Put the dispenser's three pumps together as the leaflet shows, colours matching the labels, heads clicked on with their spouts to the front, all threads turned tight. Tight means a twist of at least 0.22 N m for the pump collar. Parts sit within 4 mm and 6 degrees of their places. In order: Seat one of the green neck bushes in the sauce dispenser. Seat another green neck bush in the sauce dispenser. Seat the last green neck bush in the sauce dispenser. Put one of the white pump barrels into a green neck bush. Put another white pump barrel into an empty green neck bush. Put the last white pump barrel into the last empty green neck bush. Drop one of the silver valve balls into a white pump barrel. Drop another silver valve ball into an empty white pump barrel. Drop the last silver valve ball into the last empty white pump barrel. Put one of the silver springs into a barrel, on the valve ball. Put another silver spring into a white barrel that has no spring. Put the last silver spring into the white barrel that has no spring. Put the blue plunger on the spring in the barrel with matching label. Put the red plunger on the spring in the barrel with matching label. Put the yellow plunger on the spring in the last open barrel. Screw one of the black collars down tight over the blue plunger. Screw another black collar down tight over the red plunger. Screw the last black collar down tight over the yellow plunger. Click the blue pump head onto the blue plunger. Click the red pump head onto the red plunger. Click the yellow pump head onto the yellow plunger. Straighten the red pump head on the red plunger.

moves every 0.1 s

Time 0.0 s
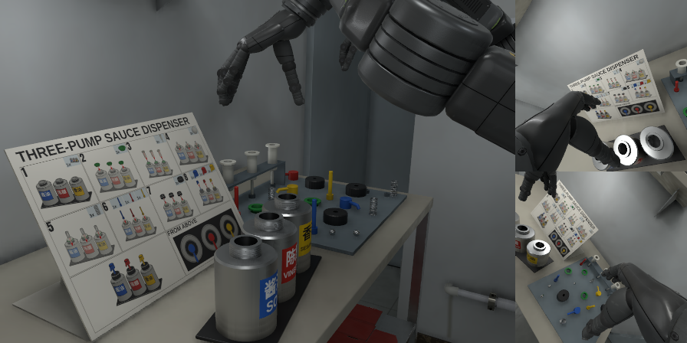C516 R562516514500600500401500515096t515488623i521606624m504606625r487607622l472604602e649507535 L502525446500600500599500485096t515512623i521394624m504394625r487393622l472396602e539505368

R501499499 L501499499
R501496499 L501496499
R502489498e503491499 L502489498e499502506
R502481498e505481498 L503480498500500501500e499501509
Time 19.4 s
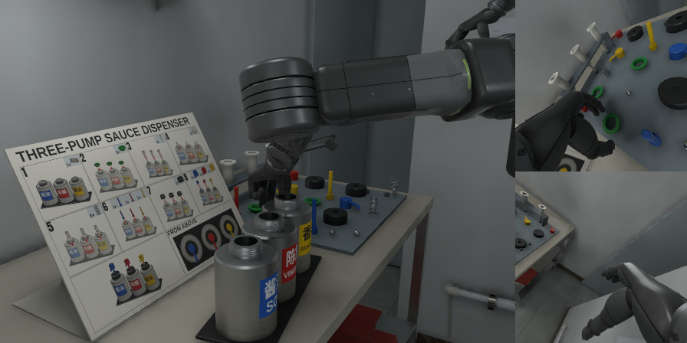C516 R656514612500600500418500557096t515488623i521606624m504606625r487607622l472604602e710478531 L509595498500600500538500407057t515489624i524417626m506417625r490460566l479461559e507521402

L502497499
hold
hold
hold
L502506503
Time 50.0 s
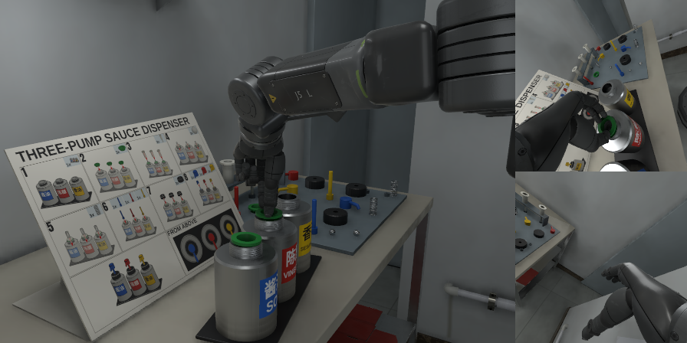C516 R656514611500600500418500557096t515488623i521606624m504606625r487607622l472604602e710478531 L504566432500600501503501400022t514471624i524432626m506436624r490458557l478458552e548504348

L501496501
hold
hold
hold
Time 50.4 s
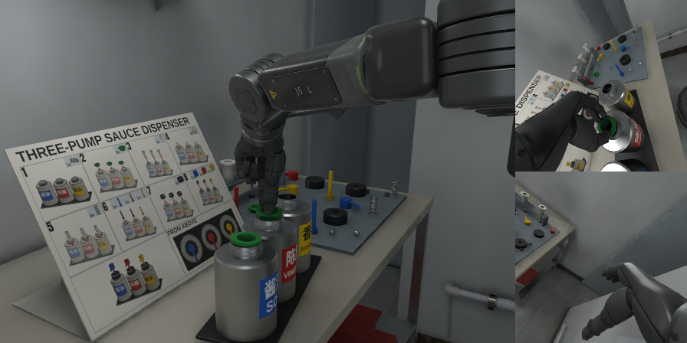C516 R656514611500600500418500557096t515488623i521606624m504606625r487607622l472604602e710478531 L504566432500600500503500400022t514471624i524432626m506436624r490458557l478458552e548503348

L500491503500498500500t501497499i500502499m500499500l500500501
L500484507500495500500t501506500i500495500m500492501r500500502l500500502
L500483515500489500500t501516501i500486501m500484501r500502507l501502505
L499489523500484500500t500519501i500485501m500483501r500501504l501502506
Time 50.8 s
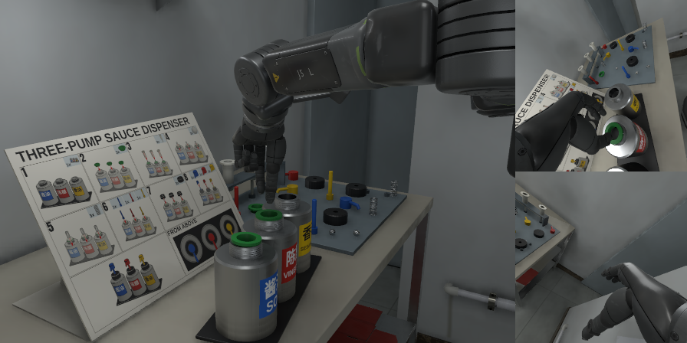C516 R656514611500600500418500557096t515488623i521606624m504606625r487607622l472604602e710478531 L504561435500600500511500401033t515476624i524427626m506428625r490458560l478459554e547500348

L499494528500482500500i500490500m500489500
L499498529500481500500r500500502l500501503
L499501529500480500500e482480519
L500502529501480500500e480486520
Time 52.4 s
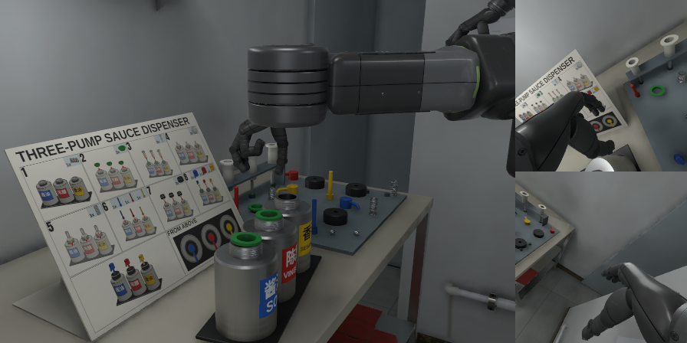C516 R656514612500600500418500557096t515488623i521606624m504606625r487607622l472604602e710478531 L502564482500600500595500469057t515489624i524417626m506417625r490460566l478461560e509515394

L499502527500480501500
L499502527500480500500
L499503528500480500500
L500505528500480500500e501519550
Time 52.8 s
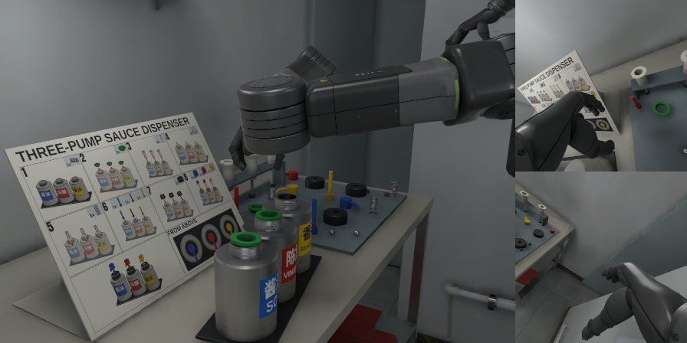C516 R656514612500600500418500557096t515488623i521606624m504606625r487607622l472604602e710478531 L501565494500600501600500496057t515489624i524417626m506417625r490460566l478461560e506527414

L500506527499480501500
L500507527500480501500e505509545
L500510527500481500500e505498542
L499511527500481500500e505488540
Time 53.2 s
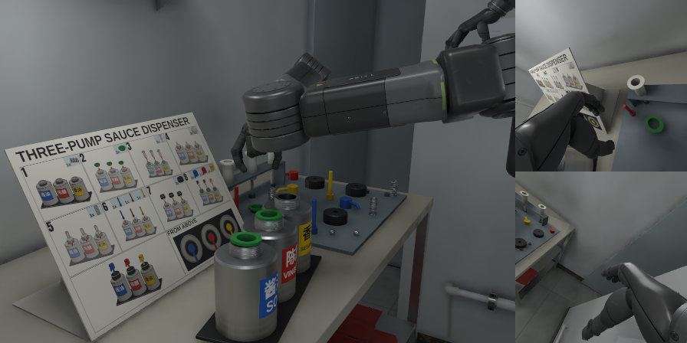C516 R656514612500600500418500557096t515488623i521606624m504606625r487607622l472604602e710478531 L501569504500600500598500521057t515489624i524417626m506417625r490460566l478461560e507530433

L499511527500480501500e508488541
L499512527500480501500e511492541
L499513527501480500500e514497541
L499515527501481500500e516499538
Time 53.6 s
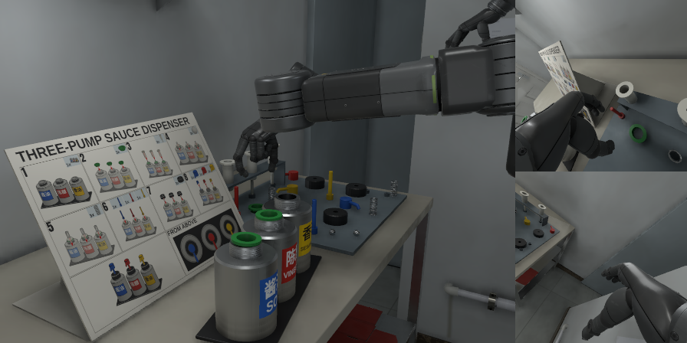C516 R656514612500600500418500557096t515488623i521606624m504606625r487607622l472604602e710478531 L500575517500600500586500551057t515489624i524417626m506417625r490460566l478461560e512527449

L500519526500481500500e519498539
L500523523500483500500e520498536
L499523515500489501500e516500526
L499521506501495501500e509504513
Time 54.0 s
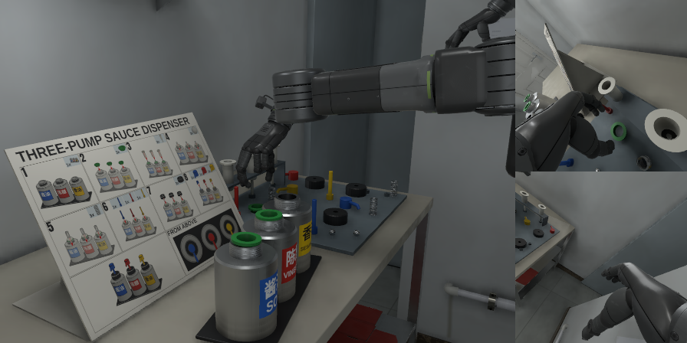C516 R656514612500600500418500557096t515488623i521606624m504606625r487607622l472604602e710478531 L499584525499600499575501567057t515489624i524417626m506417625r490460566l478461560e519526464

L500513500
hold
hold
hold
hold
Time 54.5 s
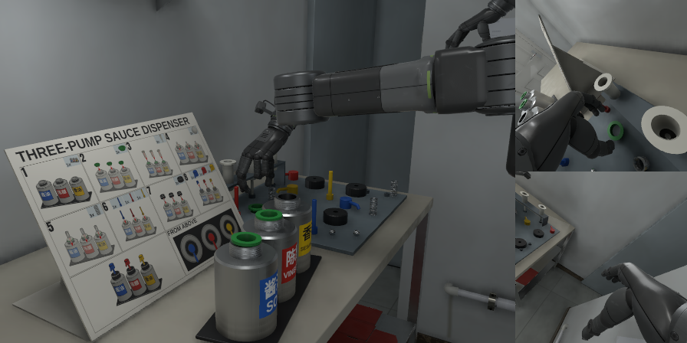C516 R656514612500600500418500557096t515488623i521606624m504606625r487607622l472604602e710478531 L500587525499600500574500567057t515489624i524417626m506417625r490460566l478461560e520527464

hold
L500499499
L500502499500500499500
L501507500
L501511500
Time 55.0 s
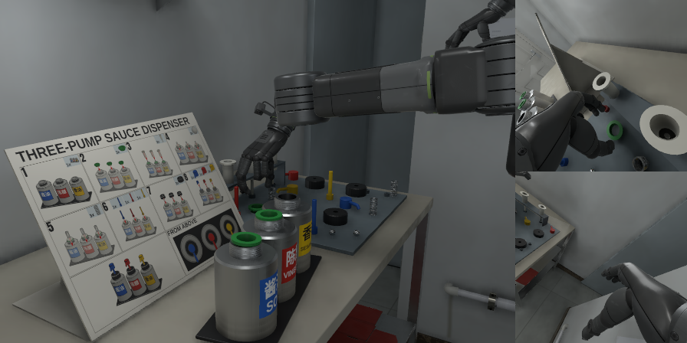C516 R656514612500600500418500557096t515488623i521606624m504606625r487607622l472604602e710478531 L499588525500600500574500567057t515489624i524417626m506417625r490460566l478461560e520528465

L501513500
L500513499
L500513499
L500513499
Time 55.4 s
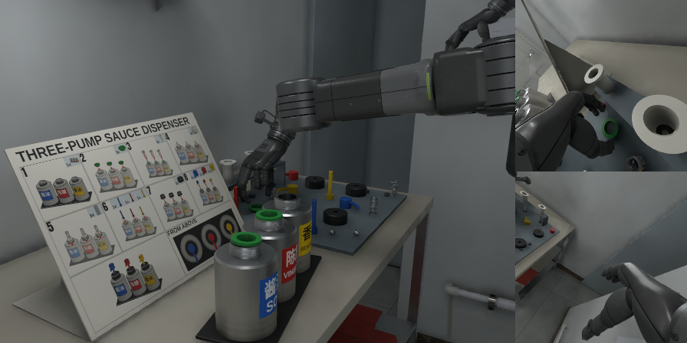C516 R656514612500600500418500557096t515488623i521606624m504606625r487607622l472604602e710478531 L500594526500600500574500567057t515489624i524417626m506417625r490460566l478461560e521531465

L501513499500500500500
L501513499
L500513499
L500509499
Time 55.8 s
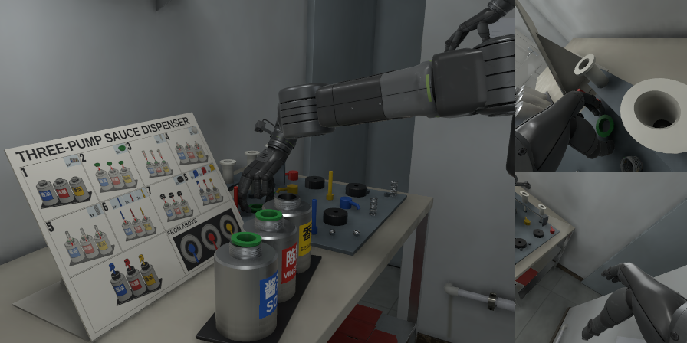C516 R656514612500600500418500557096t515488623i521606624m504606625r487607622l472604602e710478531 L500600526500600500574500567057t515489624i524417626m506417625r490460566l478461560e522534466

hold
hold
hold
L501499499t500495500i500505500m500505500
L500497499
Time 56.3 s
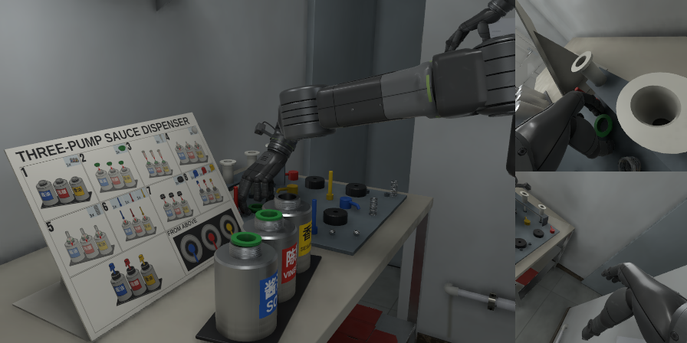C516 R656514612500600500418500557096t515488623i521606624m504606625r487607622l472604602e710478531 L500601526500600500574500567056t515488624i524418626m506418625r490460566l478461560e523534466

Lm500505500
Lt500496500i500505500m500505500
Lt500496500i500505500m500505500
Lt500496500i500505500m500505500
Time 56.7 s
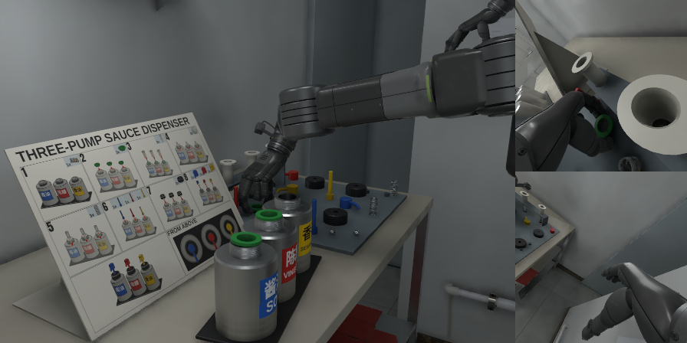C516 R656514612500600500418500557096t515488623i521606624m504606625r487607622l472604602e710478531 L500600526500600500574500567043t515483624i524425626m506425625r490460566l478461560e522534466

Lt500496500i500506500m500505500
Lt500501500i500506500m500505500
Lt500498500i500501500m500501500
Lt501492499i500501499m500501499r500499499l500499499
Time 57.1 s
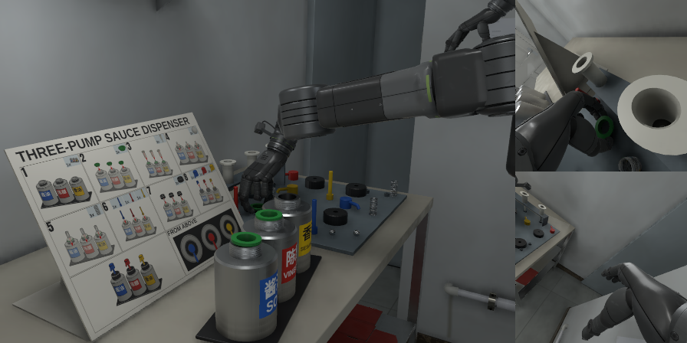C516 R656514612500600500418500557096t515488623i521606624m504606625r487607622l472604602e710478531 L500600526500600500574500567039t515483625i524429626m506429626r490460566l478461560e522534466

Lt501489498i500501499m500501499r500500497l501500497
Li499504499m500504499l501499497
Lt500492499i499505499r500500497
Lt500493499i499506499r500500497l501500498
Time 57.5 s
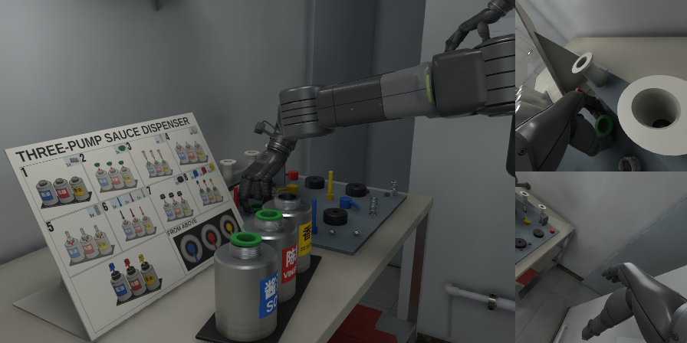C516 R656514612500600500418500557096t515488623i521606624m504606625r487607622l472604602e710478531 L500600526500600500574500567037t515480624i524428625m506427625r490460563l479460557e522534466

Ll500500498
L501499497r500500497l500500498
hold
Li499504500r500499498l500499498
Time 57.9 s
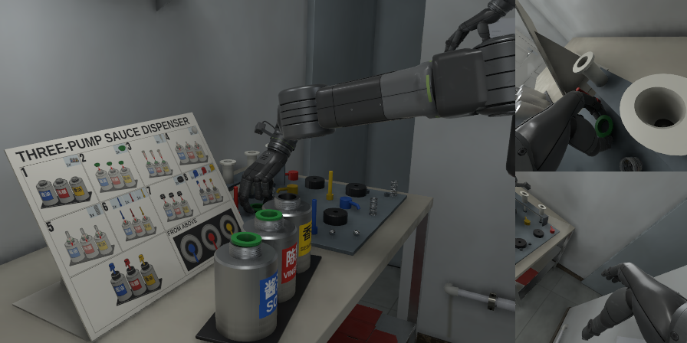C516 R656514612500600500418500557096t515488623i521606624m504606625r487607622l472604602e710478531 L500600525500600500574500567037t515481624i524428625m506428625r490460560l479460554e522534465

hold
hold
L500485499r499499499l500499499
L501471499
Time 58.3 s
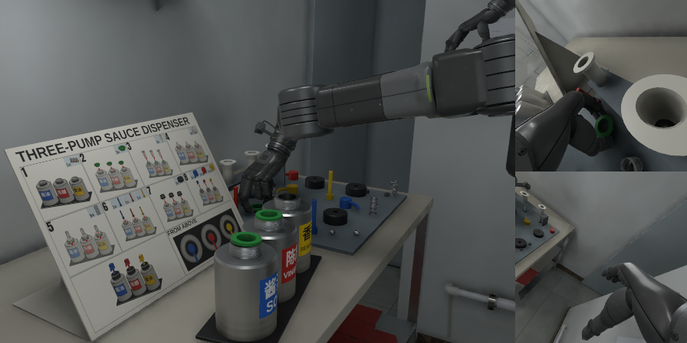C516 R656514612500600500418500557096t515488623i521606624m504606625r487607622l472604602e710478531 L500599525500600500574500567038t515481624i524428626m506428625r490459558l478459553e522533465

L501461498500501500500e492480496
L501462496500503500500
L501468491499508500500
L503476485499514501500
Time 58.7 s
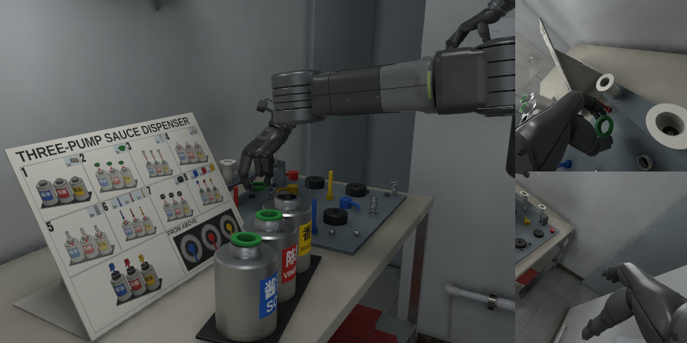C516 R656514612500600500418500557096t515488623i521606624m504606625r487607622l472604602e710478531 L500584524500600500578500563038t515481624i524428626m506428625r490458558l478459552e518526462

L504483481499518502500
L504487479499519502500
L505490480498519501500
L505491480498519502500
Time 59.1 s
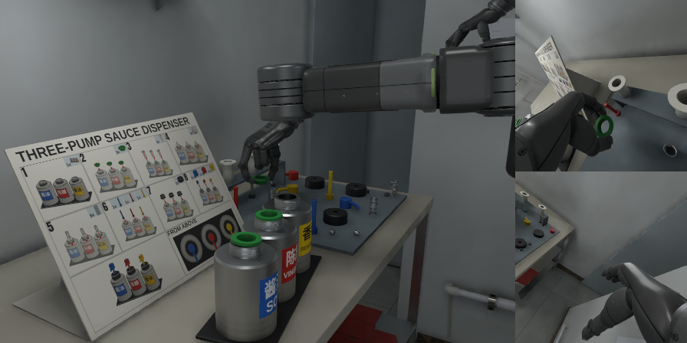C516 R656514612500600500418500557096t515488623i521606624m504606625r487607622l472604602e710478531 L502579516497600498591503541038t515481624i524428626m506428625r490458558l478459552e511523450

L505492480499520502500
L505492479500520502500e490491470
L505492479500519502500
L505492479499519502500
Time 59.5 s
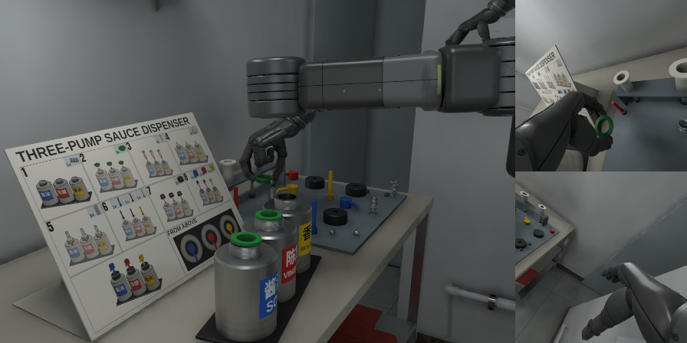C516 R656514612500600500418500557096t515488623i521606624m504606625r487607622l472604602e710478531 L503576508493600499599507514038t515481624i524428626m506428625r490458558l478459552e507520438

L504492480499520502500
L504492480500520502500
L505492479500519502500
L505492479500519502500
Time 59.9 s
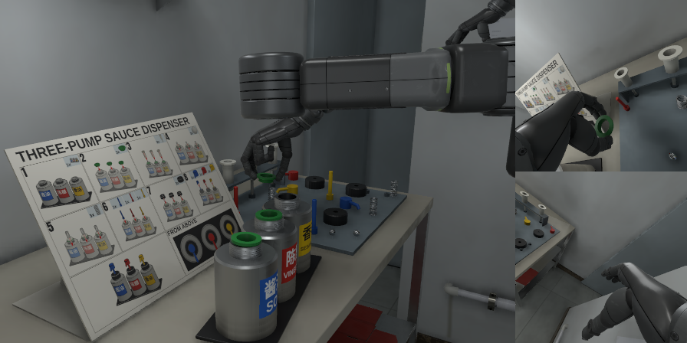C516 R656514612500600500418500557096t515488623i521606624m504606625r487607622l472604602e710478531 L505573500490600500599510487038t515481624i524428626m506428625r490458558l478459552e505518423

L505491479500519502500
L505491479501520501500
L505492479501520501500
L505492479501520502500
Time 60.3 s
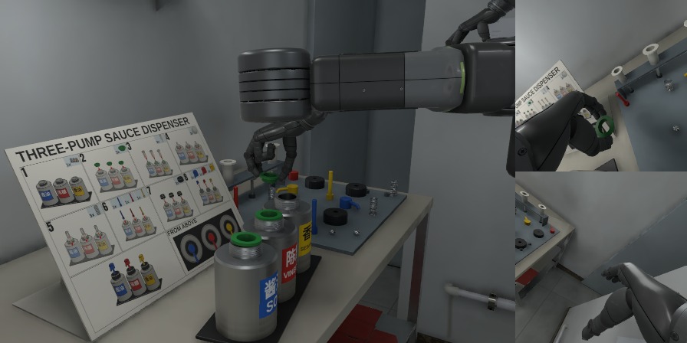C516 R656514612500600500418500557096t515488623i521606624m504606625r487607622l472604602e710478531 L506570492488599504591512460037t515481624i524428626m506428625r490458558l478459552e506516406

L505492479501519502500
L505492479501519502500
L504492479502520502500
L504492479502520502500
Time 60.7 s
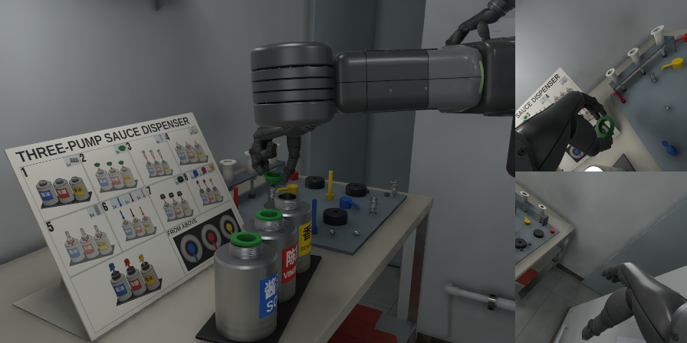C516 R656514612500600500418500557096t515488623i521606624m504606625r487607622l472604602e710478531 L508567484487599509576516437037t515481624i524428626m506428625r490458558l478459552e511514388

L505491479502520501500e523497454
L505491480502519501500
L505492480502519501500
L504493479501520501500
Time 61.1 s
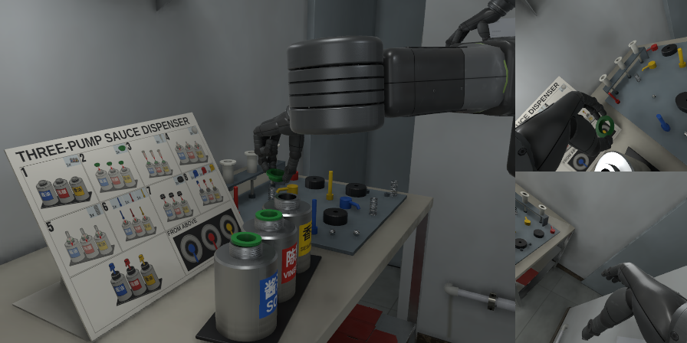C516 R656514611500600500418500557096t515488623i521606624m504606625r487607622l472604602e710478531 L510564476488598515556519419037t515481624i524428626m506428625r490458558l478459552e521513370

L504493479502520501500
L504492480502520501500
L504492480502520501500
L504492480502520501500e524482480
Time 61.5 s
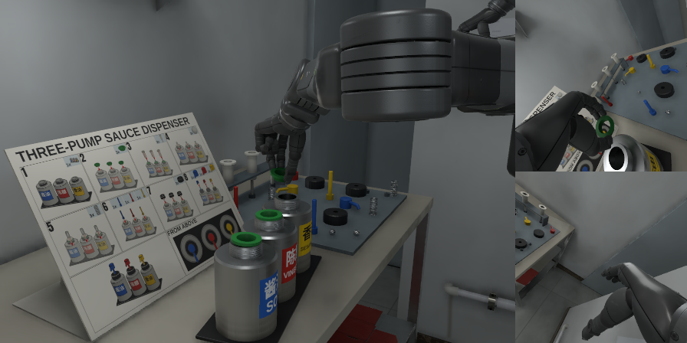C516 R656514611500600500418500557096t515488623i521606624m504606625r487607622l472604602e710478531 L512561468492598520531521407037t515481624i524428626m506428625r490458558l478459552e532507359

L503494480502519501500e521490484
L503496481502519500500
L503500482502519500500
L503504485503517500500
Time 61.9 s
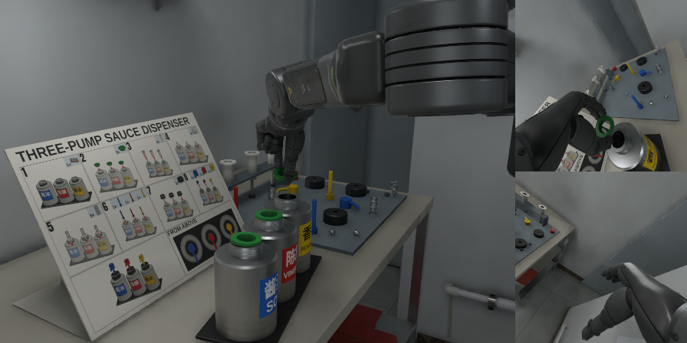C516 R656514611500600500418500557096t515488623i521606624m504606625r487607622l472604602e710478531 L513560460497597524506524403037t515481624i524428626m506428625r490458558l478459552e539507353

L503511490502512500500
L502516495
L501512499
L501504501500501500500
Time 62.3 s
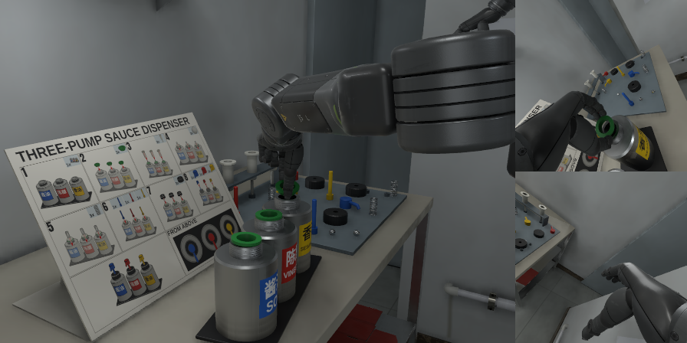C516 R656514611500600500418500557096t515488623i521606624m504606625r487607622l472604602e710478531 L513565457500596526496526404037t515481624i524428626m506428625r490458558l478459552e540512351

L501500501
hold
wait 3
L501499501
L500499502
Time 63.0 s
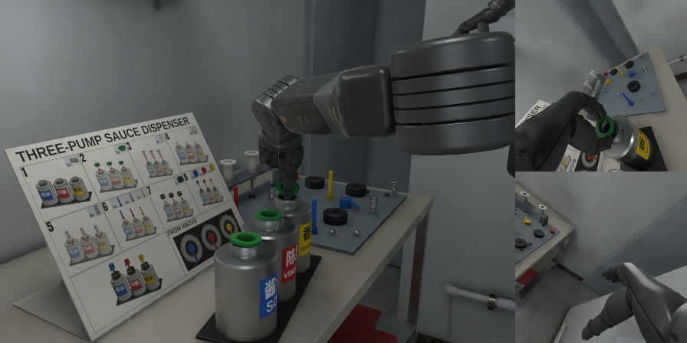C516 R656514611500600500418500557096t515488623i521606624m504606625r487607622l472604602e710478531 L514565457500596526495526404037t515481624i524428626m506428625r490458558l478459552e540513351

hold
hold
hold
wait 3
L501502501
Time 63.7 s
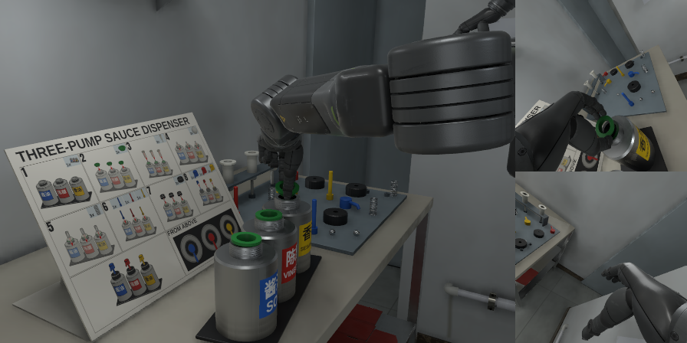C516 R656514611500600500418500557096t515488623i521606624m504606625r487607622l472604602e710478531 L513565457500596526495526404037t515481624i524428626m506428625r490458558l478459552e540513352

L501503500501500500500
L501503500
L500501499
L500501498
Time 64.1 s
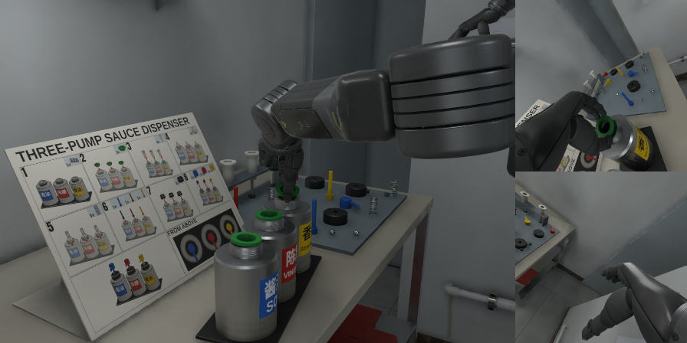C516 R656514611500600500418500557096t515488623i521606624m504606625r487607622l472604602e710478531 L513567457500596527495527404037t515481624i524428626m506428625r490458558l478459552e540513351

L500500498
L500500498
L501500499498500500500
L501500502492500500500
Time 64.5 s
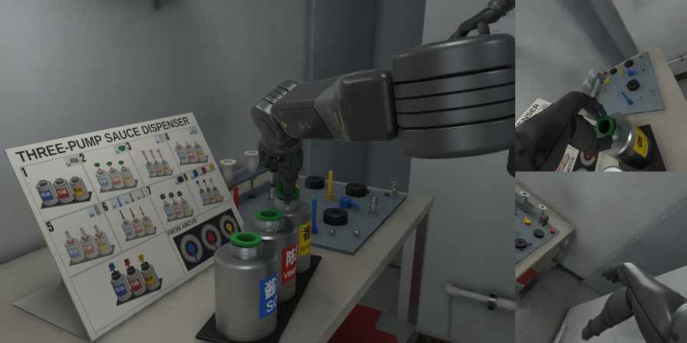C516 R656514611500600500418500557096t515488623i521606624m504606625r487607622l472604602e710478531 L513567456500597525495525403037t515480624i524428626m506428625r490458558l478459552e541513351

L501500505486501500500
L501501506482501501500
L500501506483500501500
L501501505489499501500
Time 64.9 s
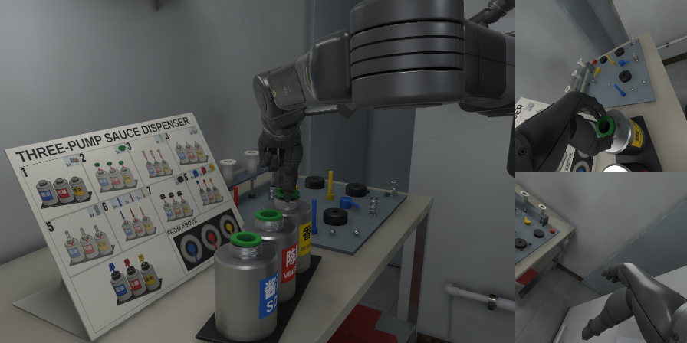C516 R656514611500600500418500557096t515488623i521606624m504606625r487607622l472604602e710478531 L513568457499600503495503400037t515481624i524428626m506428625r490458558l478459552e532505359

hold
hold
hold
hold
hold
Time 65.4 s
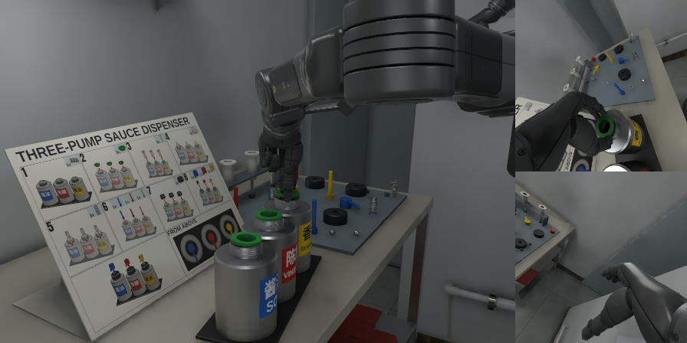C516 R656514611500600500418500557096t515488623i521606624m504606625r487607622l472604602e710478531 L514568458499600502495501400037t515481624i524428626m506428625r490458558l478459552e531504360

Lt499494499i500504499m500503499
Lt500498500i500501500m500501500
Lt500501500i500499500m500499500
Lt501501500i500498500m500498500
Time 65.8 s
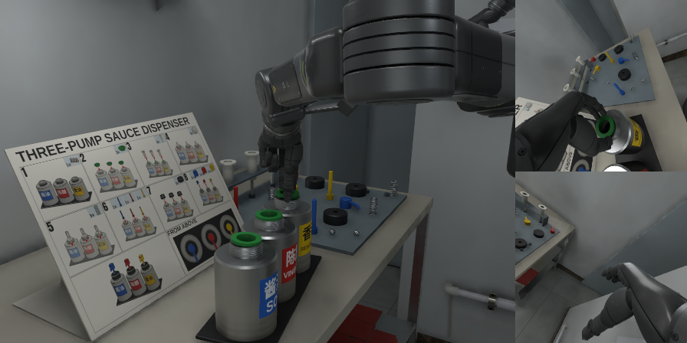C516 R656514611500600500418500557096t515488623i521606624m504606625r487607622l472604602e710478531 L514568458499600502495501400040t515482624i524427626m506427626r490458558l478459552e531504360

Lt500502500i500498500m500498500
Lt500502500i500497500m500497500
Lt500504500i499496500m500496500
Lt500502500i500495500r500501503l500502502
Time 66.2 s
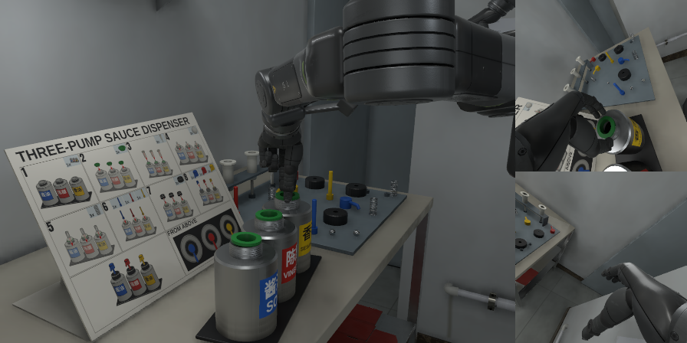C516 R656514611500600500418500557096t515488623i521606624m504606625r487607622l472604602e710478531 L514568458499600502495502400046t515485624i523423626m506423626r490458558l478459552e531504360

Lt501500500i500497500r500501504l500501504
Lt500499500
Li500501500l500500503
Lr500500502
L500498500l501500502
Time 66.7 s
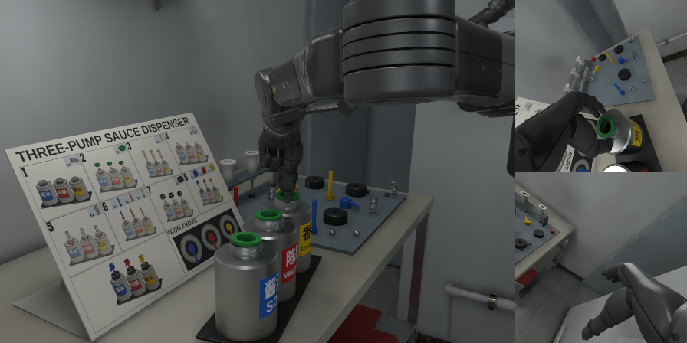C516 R656514611500600500418500557096t515488623i521606624m504606625r487607622l472604602e710478531 L514568458499600502495502400047t515484624i524422626m506422626r490459562l478460557e531504360

L500496500r500500502
L500493500r500500502
L501492500r500500502l500500501
L501492501r500500502l500501501
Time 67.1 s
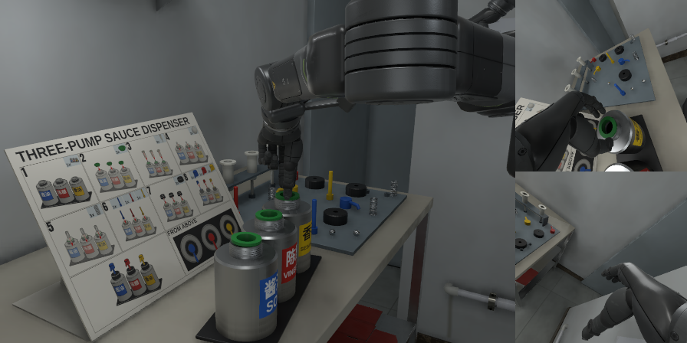C516 R656514611500600500418500557096t515488623i521606624m504606625r487607622l472604602e710478531 L513566457499600502495501400047t515484624i524422626m506422626r490460565l478460558e531504360

L501494501
hold
hold
hold
hold
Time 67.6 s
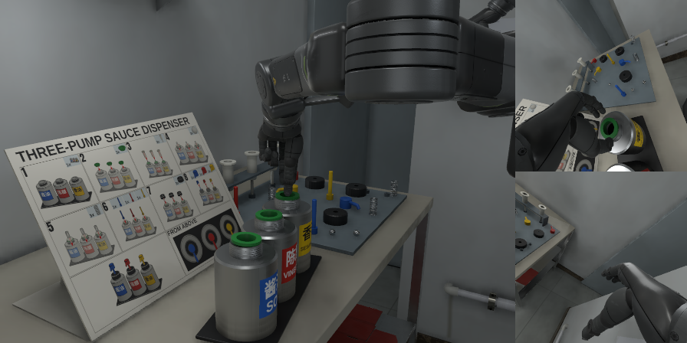C516 R656514611500600500418500557096t515488623i521606624m504606625r487607622l472604602e710478531 L514565458499600502495502400047t515484624i524422626m506422626r490460566l478461559e531504360

L499491503t500502500i500497500m500498500
L497484508500499500500
L491482521500496500500
L485487535499494500500
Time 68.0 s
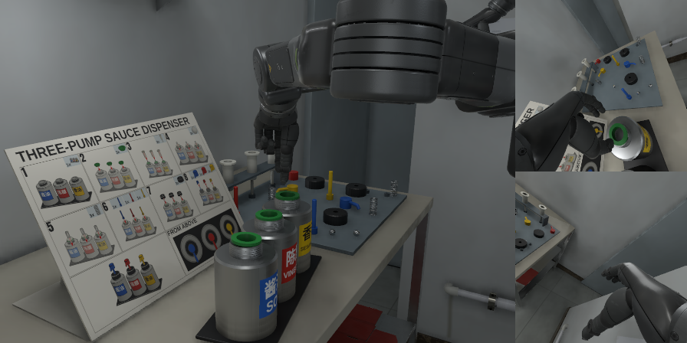C516 R656514611500600500418500557096t515488623i521606624m504606625r487607622l472604602e710478531 L512560461499600502497502400051t515486624i524420626m506420626r490460566l478461559e529504362

L479493550499492500500
L475498559500490500500
L473501563500489500500
L473502564500488500500
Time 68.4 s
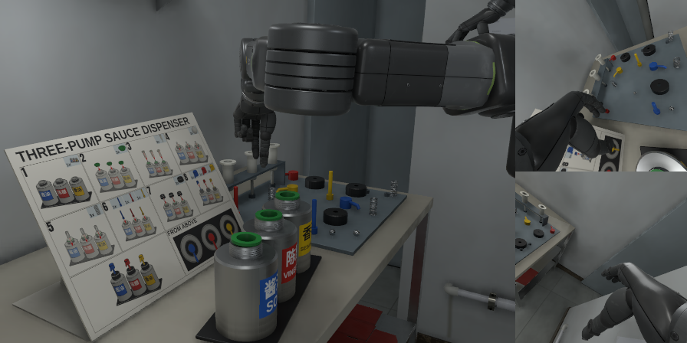C516 R656514611500600500418500557096t515488623i521606624m504606625r487607622l472604602e710478531 L501559486500600500512500401051t515486624i524420626m506420626r490460566l478461559e514509382

L473502563500488500500
L473501562501489501500
L473501562501489501500e487517566
L474503561500489501500
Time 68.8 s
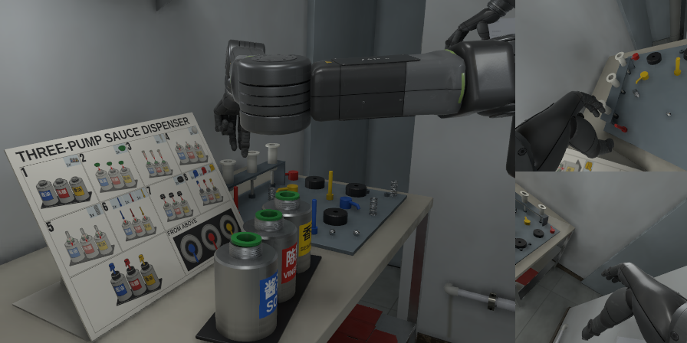C516 R656514612500600500418500557096t515488623i521606624m504606625r487607622l472604602e710478531 L489560512501600500528500404051t515486624i524420626m506420626r490460566l478461559e506519408

L477506554500490501500
L482511543500492501500
L488513527501495501500
L494514513501497501500
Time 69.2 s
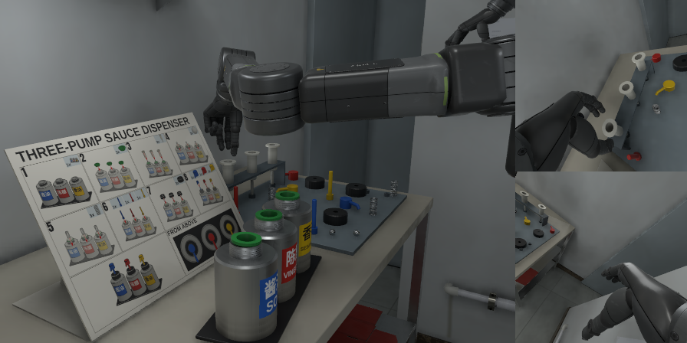C516 R656514612500600500418500557096t515488623i521606624m504606625r487607622l472604602e710478531 L483565528501600500537500407051t515486624i524419626m506420626r490460566l478461559e506523428

L497510503
hold
hold
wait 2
L501499499
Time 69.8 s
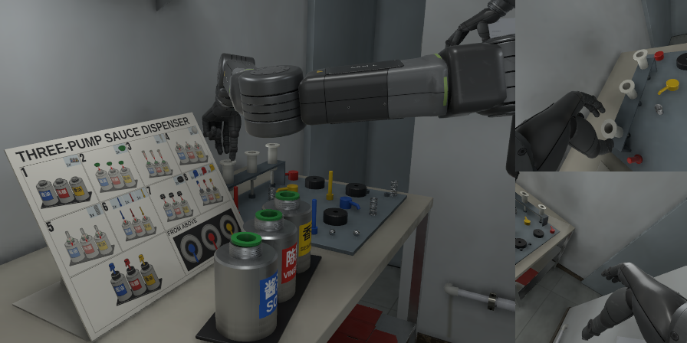C516 R656514612500600500418500557096t515488623i521606624m504606625r487607622l472604602e710478531 L482567528500600500538500407051t515486624i524419626m506420626r490460566l478461559e506524429

hold
L501498498
L502498498
hold
L501499499
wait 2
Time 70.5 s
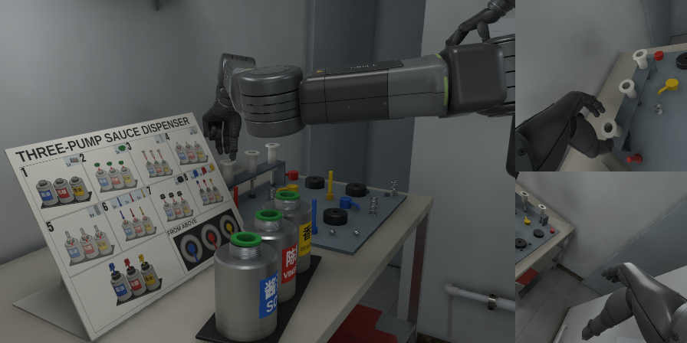C516 R656514612500600500418500557096t515488623i521606624m504606625r487607622l472604602e710478531 L482567528500600500538500407051t515486624i524419626m506420626r490460566l478461559e506524428

L501505498
L501511497
L501514497
L501512499
